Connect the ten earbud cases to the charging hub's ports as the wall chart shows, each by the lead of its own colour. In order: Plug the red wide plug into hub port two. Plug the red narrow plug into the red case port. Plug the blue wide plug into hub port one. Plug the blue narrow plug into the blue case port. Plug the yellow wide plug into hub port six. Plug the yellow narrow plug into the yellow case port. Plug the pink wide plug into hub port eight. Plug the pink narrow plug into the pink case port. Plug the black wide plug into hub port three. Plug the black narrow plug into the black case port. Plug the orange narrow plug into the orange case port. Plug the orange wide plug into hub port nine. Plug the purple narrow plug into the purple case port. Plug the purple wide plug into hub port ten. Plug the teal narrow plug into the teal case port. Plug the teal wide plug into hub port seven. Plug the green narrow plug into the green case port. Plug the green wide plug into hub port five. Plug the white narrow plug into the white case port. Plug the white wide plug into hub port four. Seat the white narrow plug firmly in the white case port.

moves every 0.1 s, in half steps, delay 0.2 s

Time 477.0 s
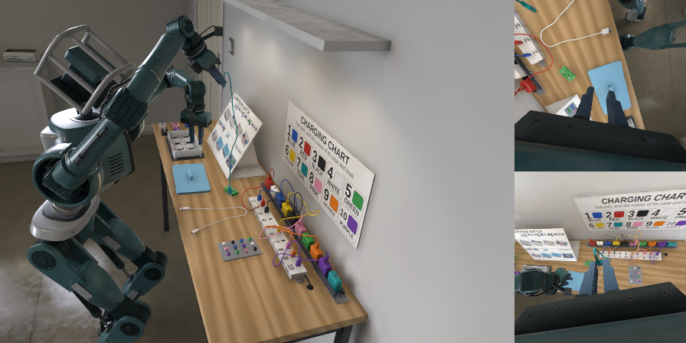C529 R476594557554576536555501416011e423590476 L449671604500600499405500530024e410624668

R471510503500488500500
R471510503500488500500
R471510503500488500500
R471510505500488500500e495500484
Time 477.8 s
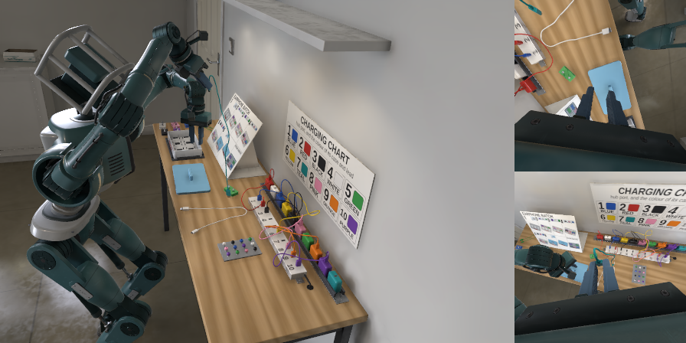C529 R464598558548576543567500426011e423591469 L449671604500600499405500530024e410624668

R484556496496492505500
R493598488491490508500
R496622470486486513500 L502500499
R492618451481482516500
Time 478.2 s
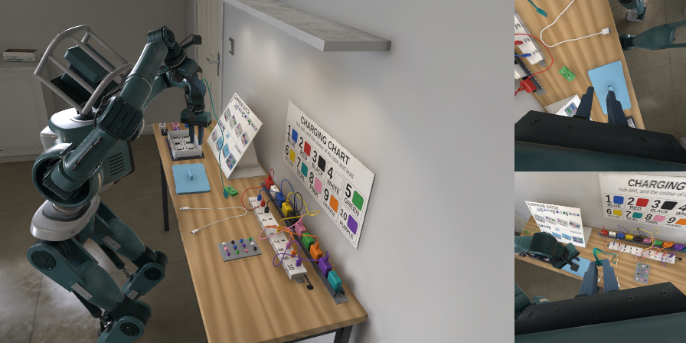C529 R460606558544578545572500430011e425595465 L449671604500600499405500530024e410624668

R487606431478478518500
R485594414474476520500e504546444
R483578399472476519500 Le497494499
R479564389471476517500
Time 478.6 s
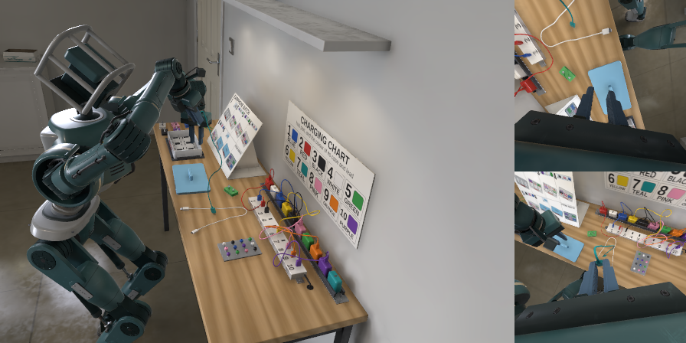C529 R458630547529588539581499441011e429606453 L449671604500600499405500530024e410624668

R477560386472478516500
R479562385472478516500
R482568390473478513500
R482574394474480511500
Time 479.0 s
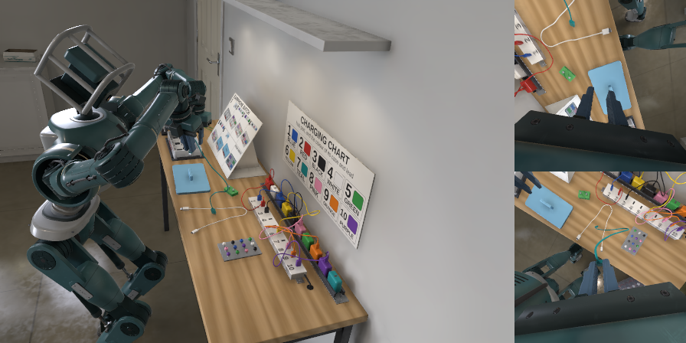C529 R454644524512596524590500456011e425615440 L449671604500600499405500530024e410623668

R482582402476484507500e467540447
R484586405478486506500
R484590410482488506500
R486590416487490505500
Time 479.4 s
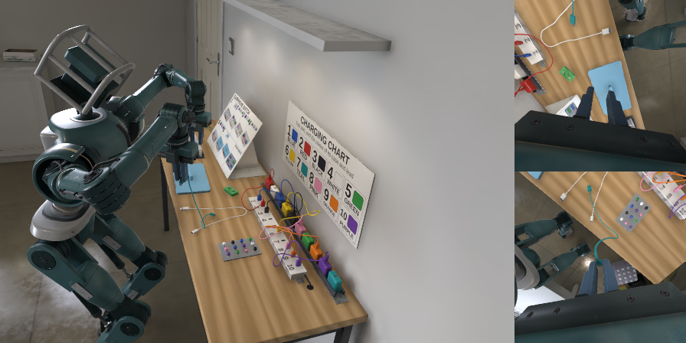C529 R450661502503600508595499468011e419624429 L449671604500600499405500530024e410623668

R486594420492494502500
R484592426
R487572443
R492548463
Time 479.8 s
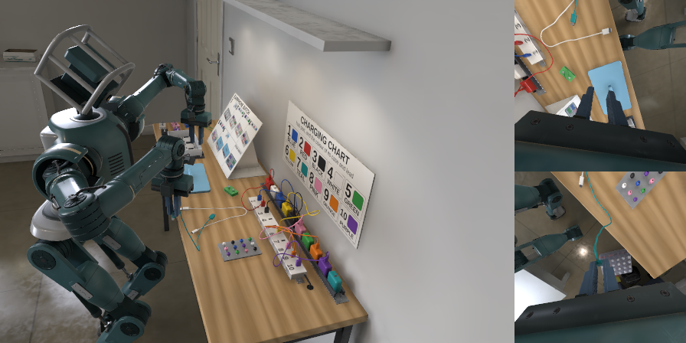C529 R447680485500600500597500474011e408637419 L449671604500600499405500530024e410623668

R497524483
hold
hold
hold
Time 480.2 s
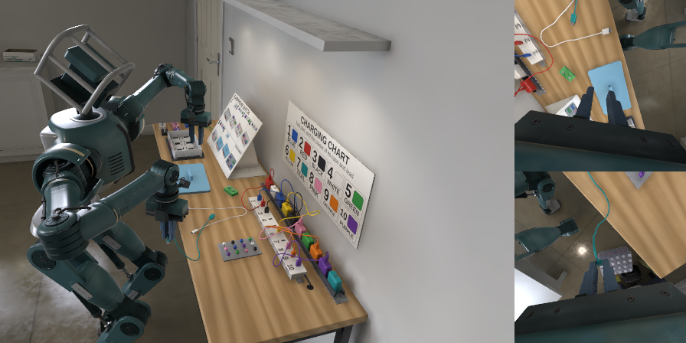C529 R445689478500600500597500474011e403640416 L449671604500600499405500530024e410623668

hold
hold
R502498499
hold
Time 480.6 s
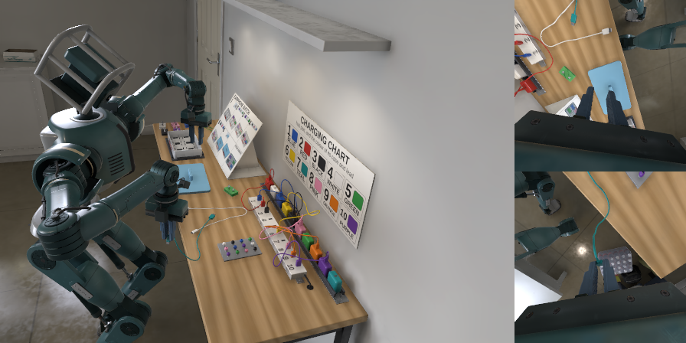C529 R445689478500600500597500474011e403640416 L449671604500600499405500530024e410623668

hold
hold
hold
hold
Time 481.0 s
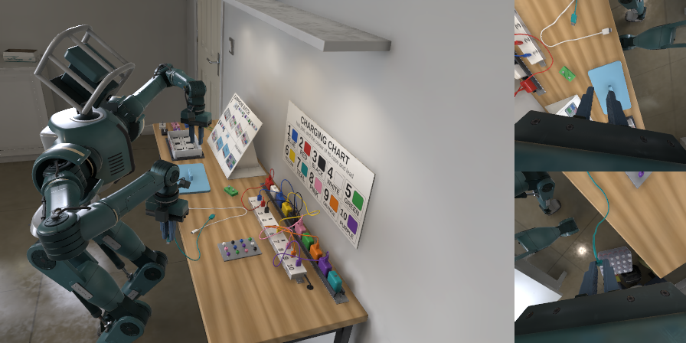C529 R445689478500600500597500474011e403640416 L449671604500600499405500530024e410623668

L512516477504500500500
L525534451508502498500
L537552425514504496500
R500500500 L544564412519504493500
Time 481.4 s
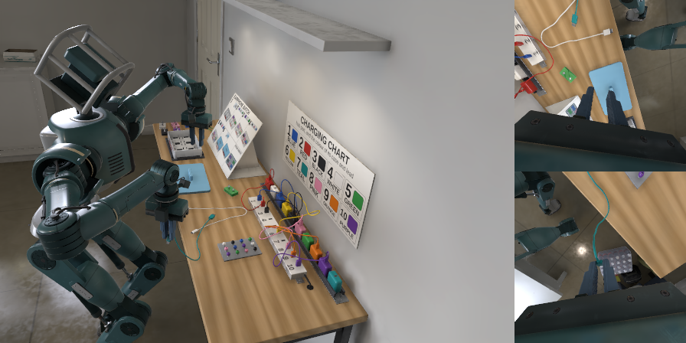C529 R445689478500600500597500474011e403640416 L451675599500600502405500531024e415621664

L546572408526506489500e606466376
L546574408530506487500e600476358
L544576412531508486500e590494345
L541582416534508487500
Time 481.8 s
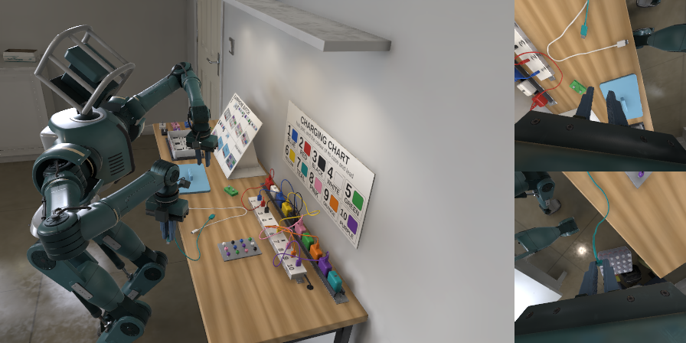C529 R445689478500600500597500474011e403640416 L461689581507598520406499534024e437614639

L537590425533508485500
L532594432531508486500
L524588454523506489500
L514576473514504492500
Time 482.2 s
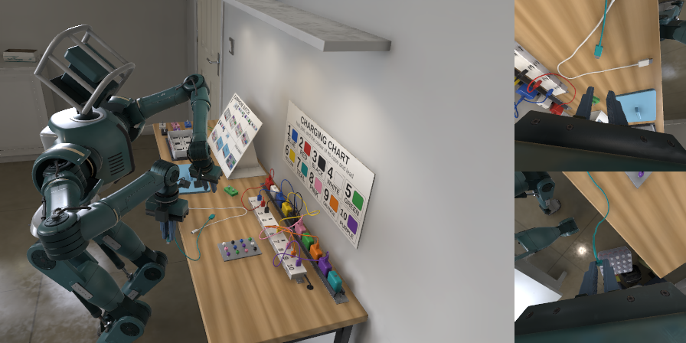C529 R445689478500600500597500474011e403640416 L468707565517589542408499539024e451621607

L507548489
L502522496
hold
hold
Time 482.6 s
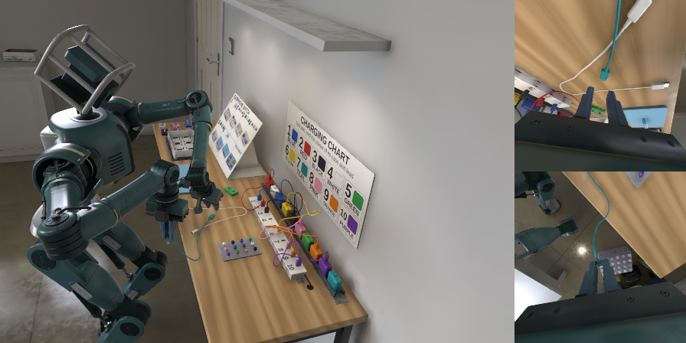C529 R445689478500600500597500474011e403640416 L470718561520586547409499541024e453628597

hold
L498510497517500493500
L495522496533500485500
L492530493535500484500
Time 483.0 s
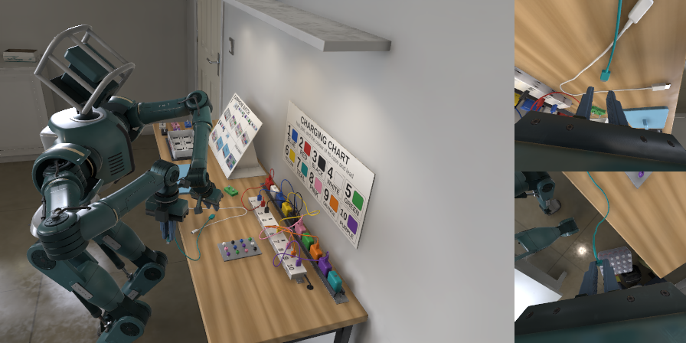C529 R445689478500600500597500474011e403640416 L470718561522584550409500540024e453629595

L494528497527500487500e498550445
L497526499516500491500e501544474
L497526499e501532486
L500520500e501522495
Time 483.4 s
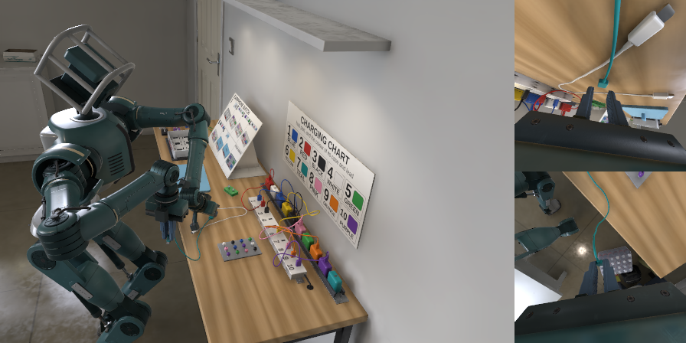C529 R445689478500600500597500474011e403640416 L469724560529570565409500541024e453638582

Re498492501 L498516501e505522504
L501508502e504518507
Le501508502
hold
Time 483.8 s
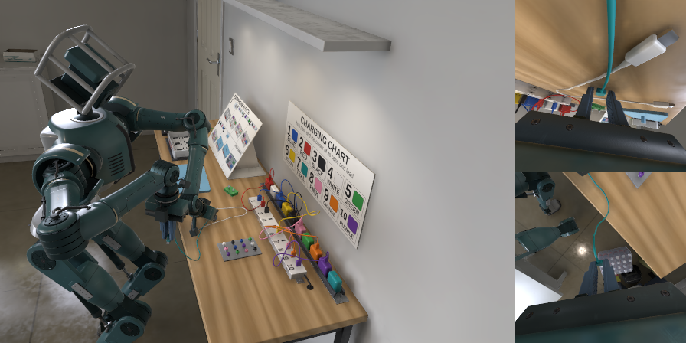C529 R445689478501600500597499474011e403639416 L469727560530569566409501541024e453642582

hold
L500504500500500500476
L500502500
L503500501
L503500501498500501500
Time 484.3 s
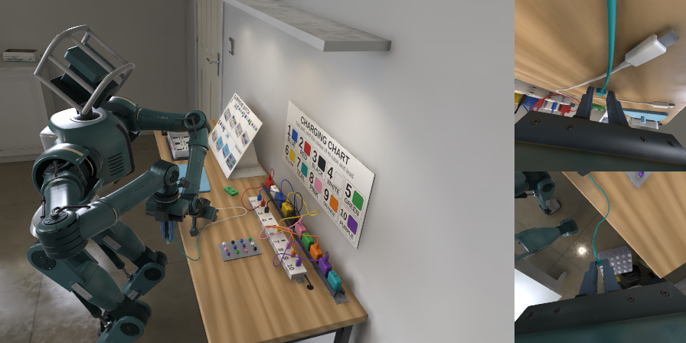C529 R445689478500600500597500474011e403639416 L468727560529569567408500540017e453642582

hold
hold
hold
hold
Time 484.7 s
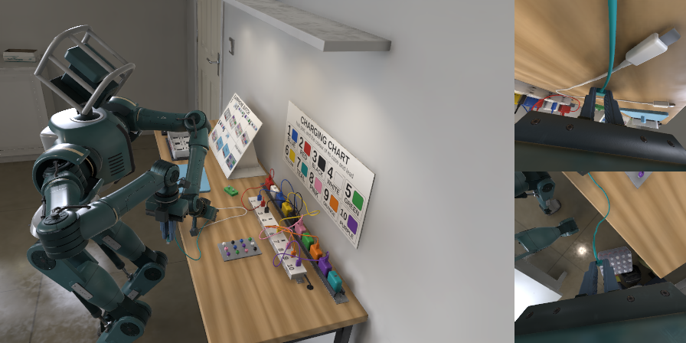C529 R445689478500600500597500474011e403639416 L469727560529569566409500540016e453642583

L501470502
L502436503498498501500
L504402507490494503500
R498496501 L505386513482490508500
R492476507 L507380519474486511500
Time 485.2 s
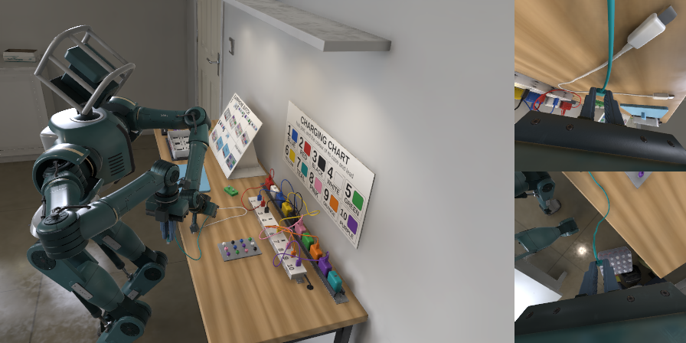C529 R445689478500600500597500474011e403639416 L469718561528570565408500540016e453634587

R487452514500498500500 L507382524468484512500
R498426524500492500500 L509382527460482512500
R514416531500486500500 L505384529457480514500e466450612
R546428536498482501500 L491386533454478513500e456460618
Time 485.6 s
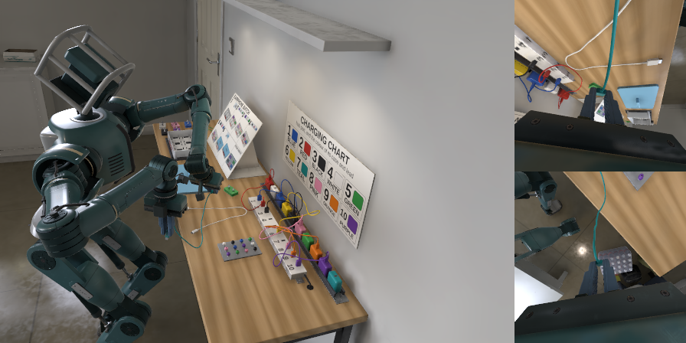C529 R444682480501600500597500475011e405636417 L470694565517584551405501530016e450619609

R575452533498482501500 L469398539450476510500e447474624
R596480530500484500500 L435430543451478508500
R602500524502486499500 L407464543457480506500
R592514518500488500500 L402498534468484505500
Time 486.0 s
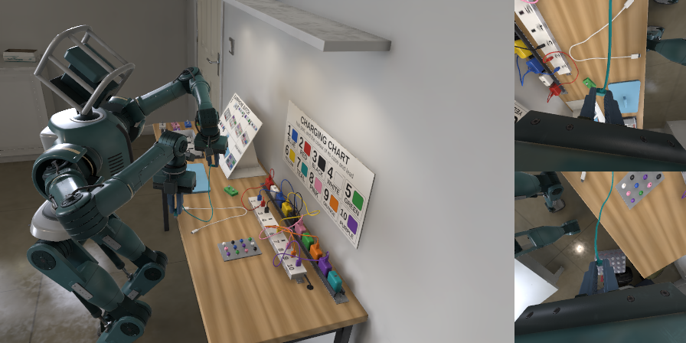C529 R455669487500600500599500487011e417630426 L467671572504598521401501515016e439613635

R579516512e539498535 L415514524480488505500
R545512506499496498500 L450516513
R516506500 L481508504498498501500
L497502499500500500500
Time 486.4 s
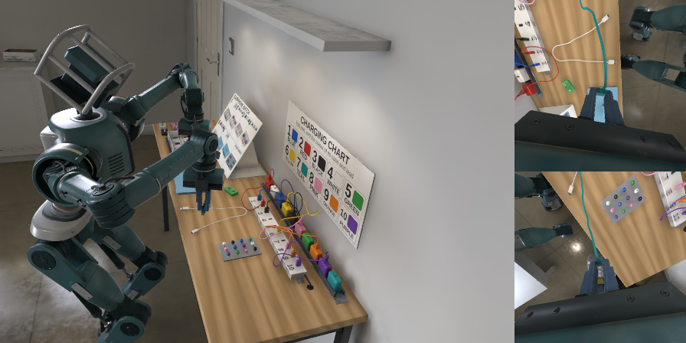C529 R473671490499600500600501494011e426629434 L448671579501600500400501504016e429618651

hold
L500502500
R500500500
hold
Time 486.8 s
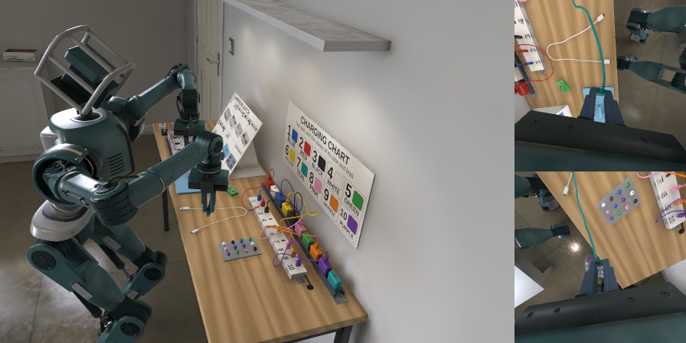C529 R473671490500600500600500495011e426629433 L447671579501600500400501504016e429618652

L502502499
hold
hold
hold
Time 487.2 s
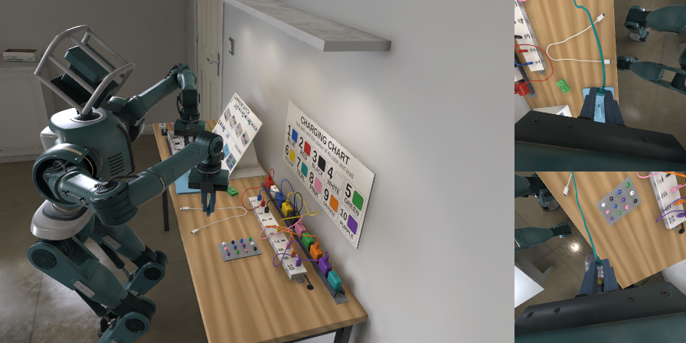C529 R473671490500600500600500495011e426629433 L447671578501600500400501504016e429618651

B504498504
B513493515
B526487532
B540482548
B550479560
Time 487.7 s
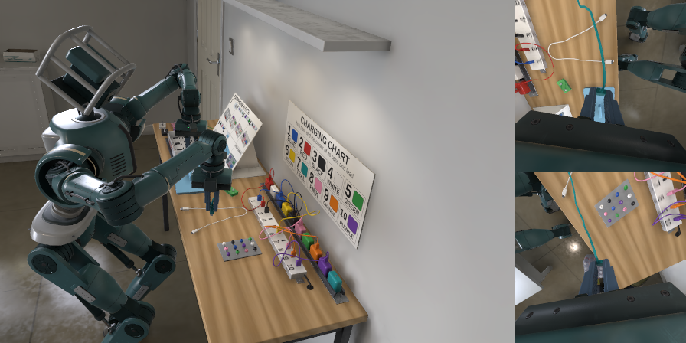C529 R480671492500600500600500499011e436629433 L450671579501600500400501500016e429618651

B555476566
B555476566
B552477563
B545481554
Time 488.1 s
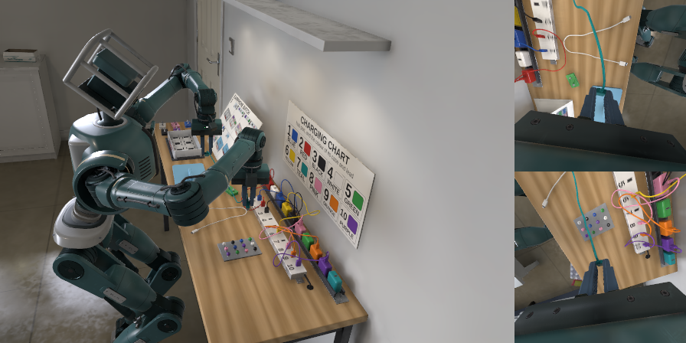C529 R510671505500600500599500517011e477629439 L465671585501600500402501482016e431618652

L498500501 B534485541
R498498501502500499500 B520491524
hold
hold
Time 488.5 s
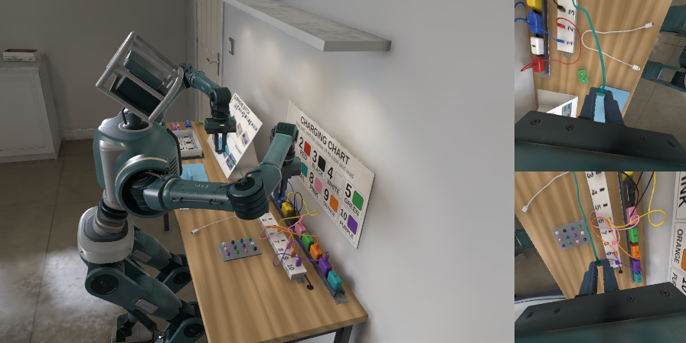C529 R529671517500600500596500529011e504629447 L474672590500600500405500470016e432618652

hold
hold
hold
hold
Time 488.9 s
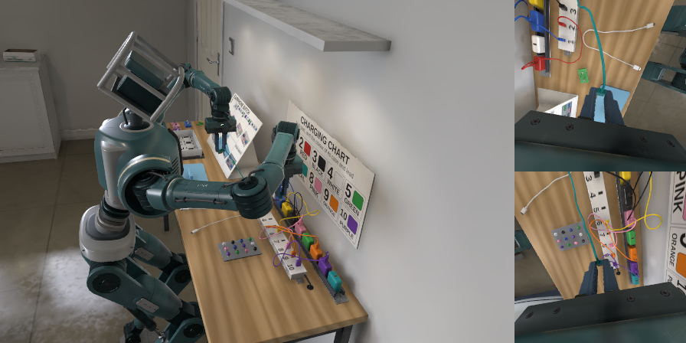C529 R528671517500600500596500529011e504630447 L474671590501600501405501470016e431618653

hold
hold
hold
hold
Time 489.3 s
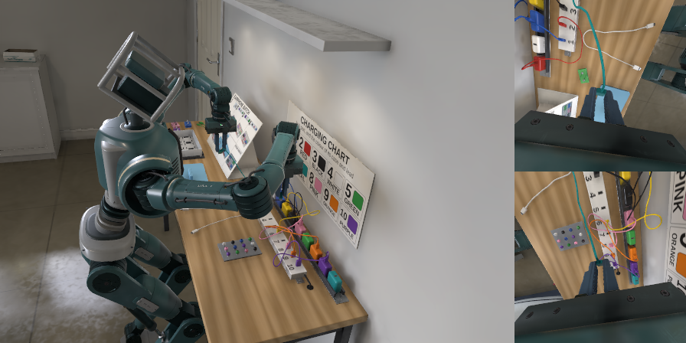C529 R529671517500600500596500529011e504630447 L474671590500600501405501470016e432618653

hold
hold
hold
hold
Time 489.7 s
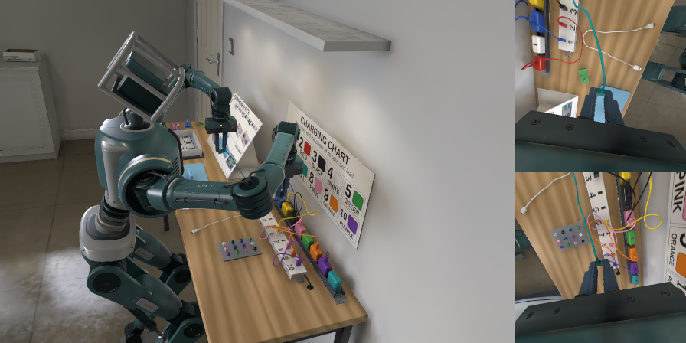C529 R529671517500600500596500529011e504630447 L474671590500600501405501470016e432618653

hold
R506508471 L515510475497500499500
R510516438 L533524446
R519524406 L552536419492500498500
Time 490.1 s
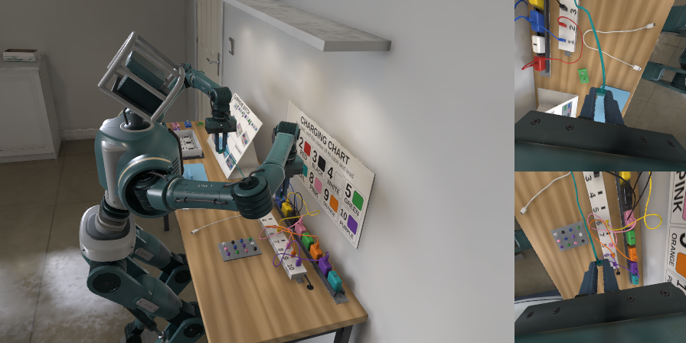C529 R529671515500600500596500530011e503630445 L475672589501600500405501469016e433618652

R522528387 L564542403488500495500
R522530383 L567546396483500494500e580514442
R523530380 L569548392479500492500e574520441
R523528380 L569548392476500491500e567532445
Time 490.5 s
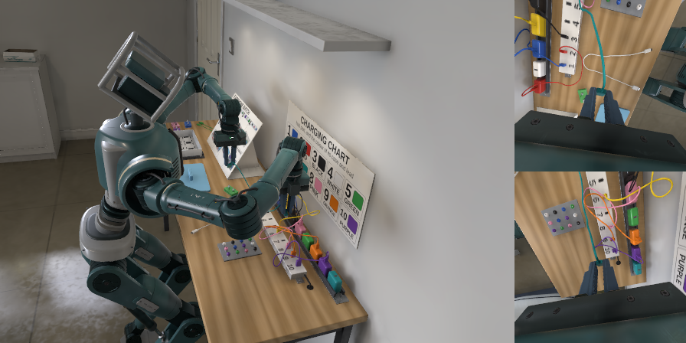C529 R533677493500600501596500529011e494636430 L487681570502600492405500470016e450619640

R523528380498500501500 L570548394473500490500e563542445
R523530380 L570548394473500490500
R522530383 L571550396471500489500
R518524399 L572552398469500490500
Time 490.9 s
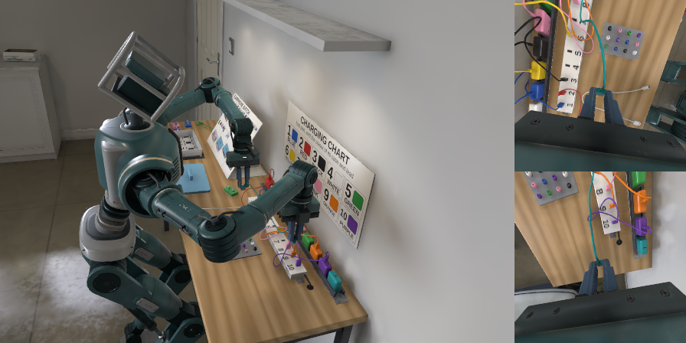C529 R538683468500600500596500530011e483642418 L501691548508597476405500470016e464627628

R515518422 L574554401468498489500
R510510457 L578556408464498486500
R504504484 L577560422461500485500
L565564457465500488500
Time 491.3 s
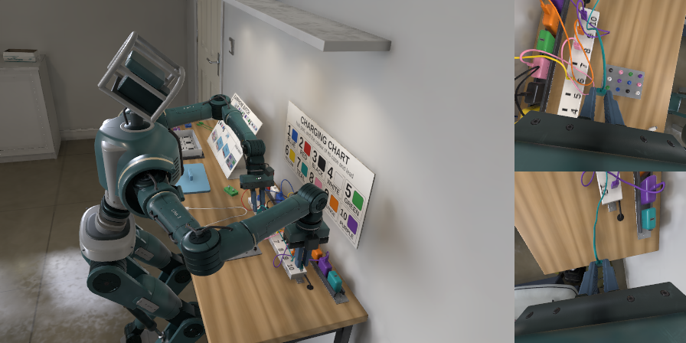C529 R541687451500600500596500530011e477645414 L516702527514588455405500469016e473642617

L548562486473498490500
L526542501484498493500
L511520503
hold
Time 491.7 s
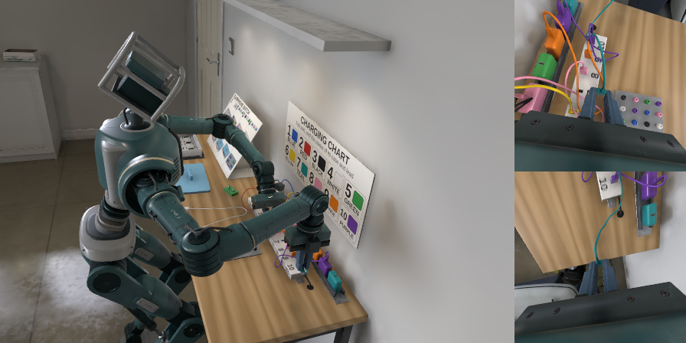C529 R541687451500600500596500530011e477645413 L526714521519577439405500469016e473658615

hold
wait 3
R498500501 L498498501
hold
hold
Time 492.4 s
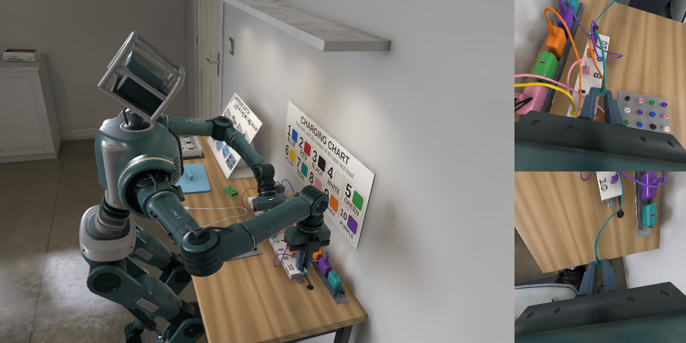C529 R541687451500600500596500530011e477645414 L526715521520576438405500469016e473659616

hold
L515498505
L531498510
L541500511
L538504510
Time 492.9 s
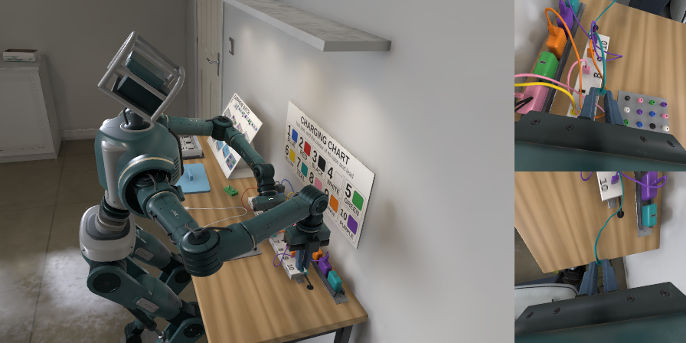C529 R541687451500600500596500530011e477645413 L528714522520576438405500469016e473659615

L525512506
L509520504
L503522501
L500518500
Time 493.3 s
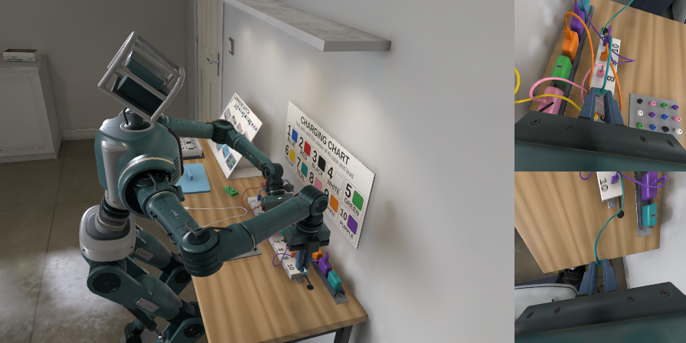C529 R541687451500600500596500530011e477645413 L534716524520576438405500469016e474662612

L500512500
hold
R500502500 L498508501
hold
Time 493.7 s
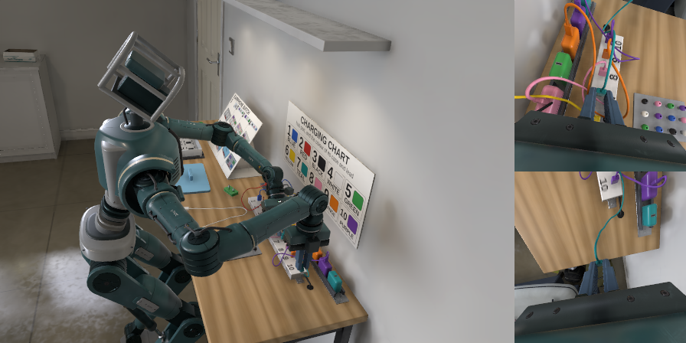C529 R541687451500600500596500530011e477645413 L535718523520576438405500469016e473663612

hold
L498512501
L498518501
R500500500 L498520501
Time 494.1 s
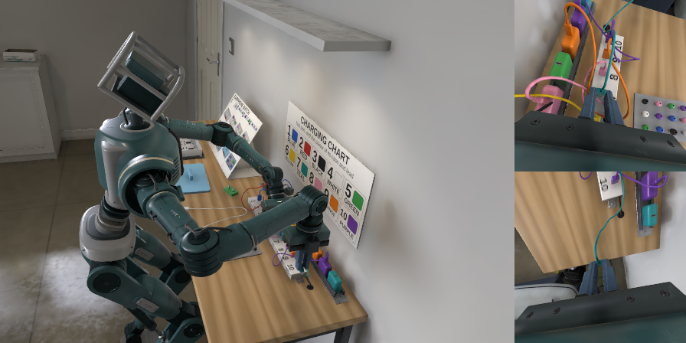C529 R541688451500600500596500530011e477645413 L535718523520576438405501469016e473663612

L497522502
L497522502
L496524500
L497526499
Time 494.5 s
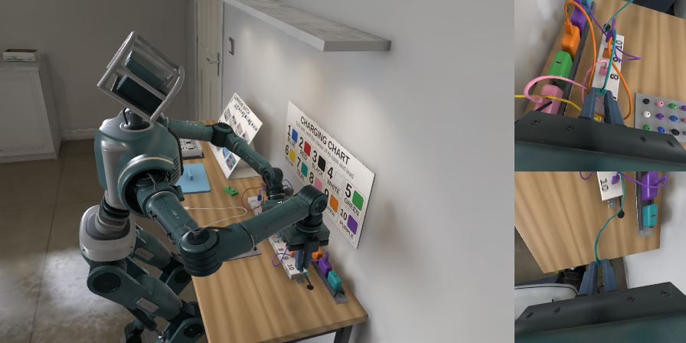C529 R540687451500600500596500530011e477645413 L535719524521575437405501469016e473664612

hold
L497522502
hold
L497524502
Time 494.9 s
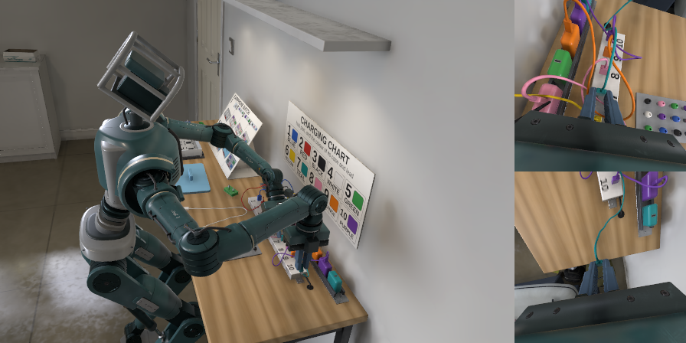C529 R540687451500600500596500530011e477645413 L535720523521575437405500469016e473665612

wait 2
L496514500505500501510
L496508500
L499496498
hold
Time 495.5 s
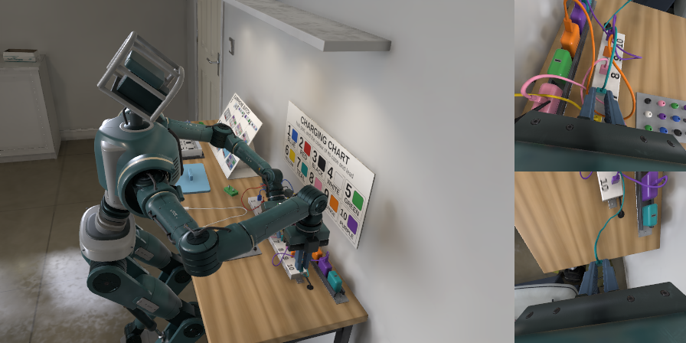C529 R541688451500600500596500530011e477645413 L534721524520576438405500469025e473665612

L502500499
hold
hold
hold
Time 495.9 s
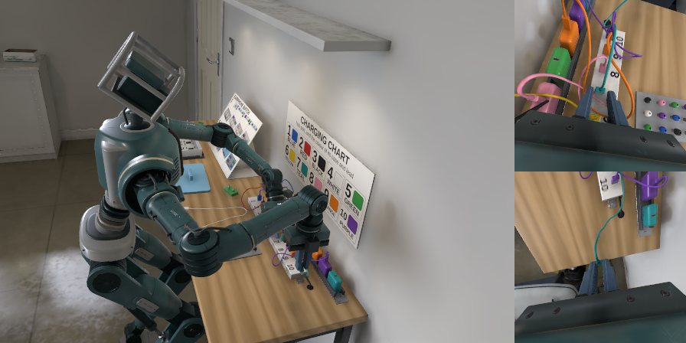C529 R541687451500600500596500530011e477645413 L534721524520576439405501469026e473664612

R529512513510500501500 L491472512501500502500
R557528529524500505500 L482442524506500503500
R578542542543498510500e550498538 L468414525524498509500
R585548546559498510500 L458402522544496516500
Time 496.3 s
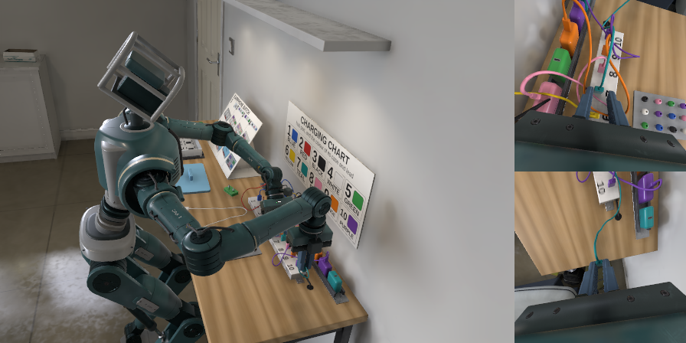C529 R546690454498600508596500530011e481645416 L533715526520578440405500469026e473660615

R578552542569500511500 L465402543559494521500
R564556539569498511500 L482414576561494525500
R547558533555498507500 L503430605555496523500
R530554524538498506500 L517444617546496519500
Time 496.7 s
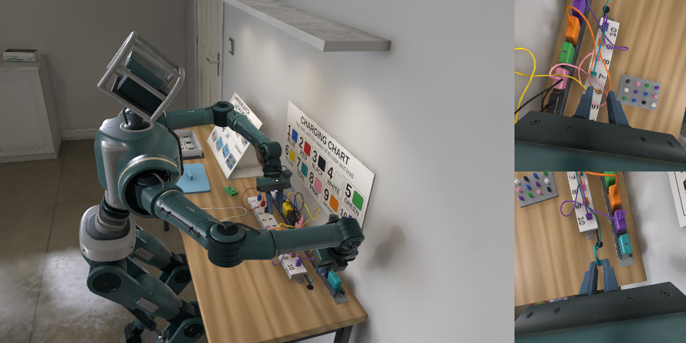C529 R562700463489586550595495530011e493649427 L526696536510596473406500465026e475637610

R516538512520500502500 L523462607534498515500
R506518506 L522476585522498510500
R501506502 L512488549
hold
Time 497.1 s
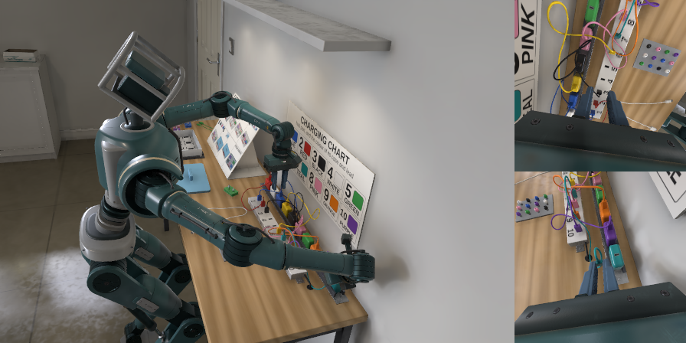C529 R566709466487575564595491529011e499656434 L531687557500600498407499463026e474630607

hold
L500500500502500499500
hold
hold
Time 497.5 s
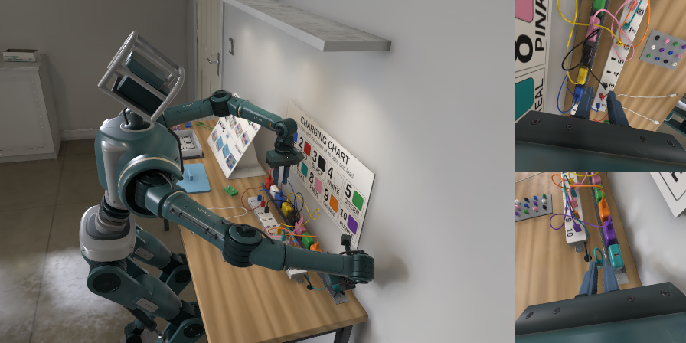C529 R566709466487576564595491529011e499656434 L531686559499600499407499463026e474629608

R514504513
R527510526497500499500
R533510536
R530506531496500498500
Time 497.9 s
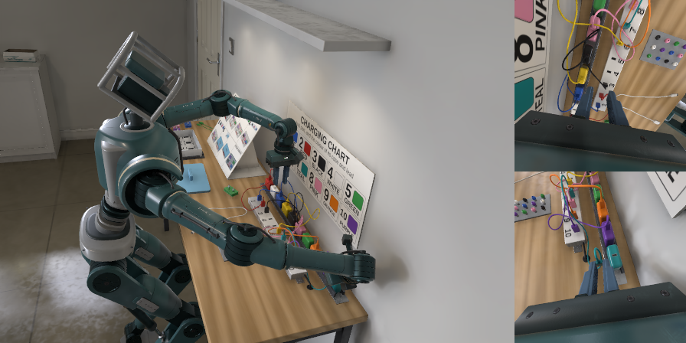C529 R569710469487576564595491529011e501657438 L531686559500600500407500463026e474629608

R520502518
R508504507
R503510501
R501514502
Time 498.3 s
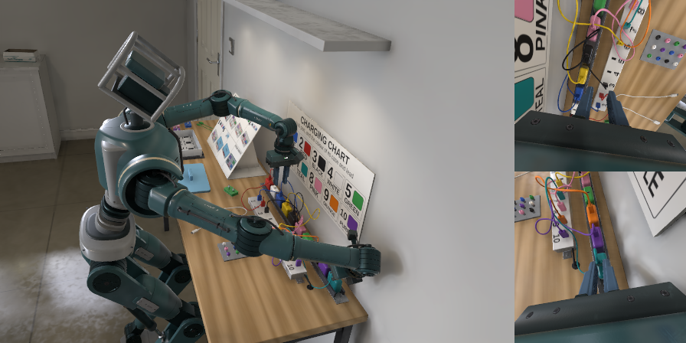C529 R573710473488577563595491529011e505657446 L531686559500600500407500463026e474629608

R500510500
R500510500
hold
hold
hold
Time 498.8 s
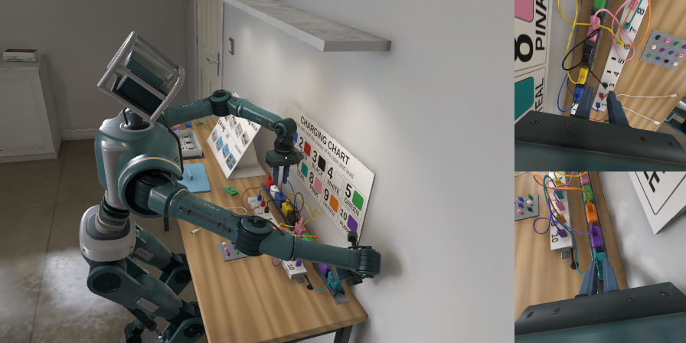C529 R573711473488577563595490529011e506658447 L531686559500600500407500463026e474629608

R500512500
R500516500
R500518500
hold
R497518499
hold
